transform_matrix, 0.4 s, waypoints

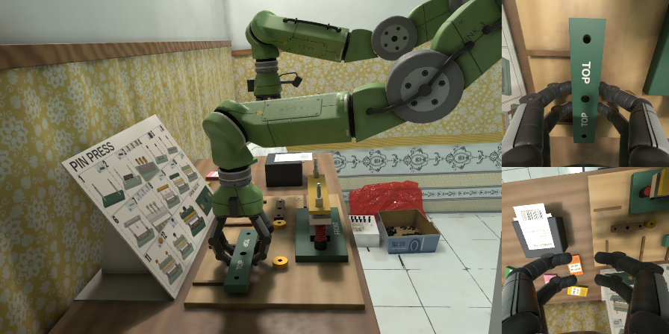R 484 -255 197, 0 0 -100, 8 100 0, 29, tips 18 -25 131, 18 20 131, -18 21 131, -18 -21 131. L 521 114 35, 0 0 -100, -100 0 0, 33, tips 19 24 146, 18 -25 146, -18 -25 146, -18 24 145. Base. Camera 393 753 420, 14 -94 -31, -99 -12 -9
right matrix: -0.997 0.081 0.004 0.484 0.081 0.997 0.001 -0.255 -0.004 0.002 -1.000 0.197; gripper: 0.029; thumb: 0.018 -0.025 0.131; index: 0.018 0.020 0.131; middle: -0.018 0.021 0.131; ring: -0.018 -0.021 0.131
left matrix: 0.001 -1.000 -0.003 0.521 -1.000 -0.001 -0.002 0.114 0.002 0.003 -1.000 0.035; gripper: 0.033; thumb: 0.019 0.024 0.146; index: 0.018 -0.025 0.146; middle: -0.018 -0.025 0.146; ring: -0.018 0.024 0.145
base: 0.000 0.000 0.000

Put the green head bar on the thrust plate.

right gripper: 0.024; thumb: 0.018 -0.020 0.130; middle: -0.018 0.020 0.131; ring: -0.018 -0.020 0.131
left matrix: 0.002 -1.000 -0.002 0.521 -1.000 -0.002 -0.002 0.114 0.002 0.002 -1.000 0.035; gripper: 0.019; thumb: 0.019 0.001 0.135; index: 0.018 0.011 0.130; middle: -0.018 0.010 0.130; ring: -0.018 -0.009 0.130
